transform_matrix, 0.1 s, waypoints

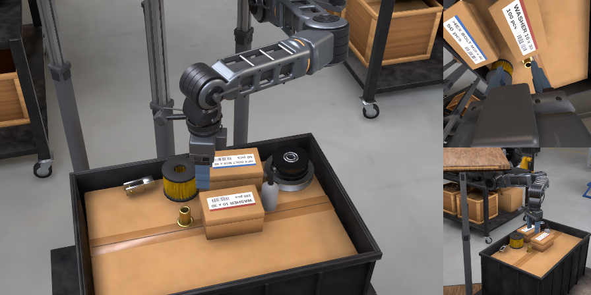R 467 -628 1183, -1 1 -100, 45 -89 -1, 56. Camera 954 -1382 2028, -38 65 -65, 86 51 0
matrix: 0.892 0.453 -0.015 0.467 0.453 -0.892 0.007 -0.628 -0.010 -0.013 -1.000 1.183; gripper: 0.056

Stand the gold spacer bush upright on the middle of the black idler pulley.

matrix: 0.905 0.425 -0.011 0.457 0.425 -0.905 0.002 -0.648 -0.009 -0.006 -1.000 1.173
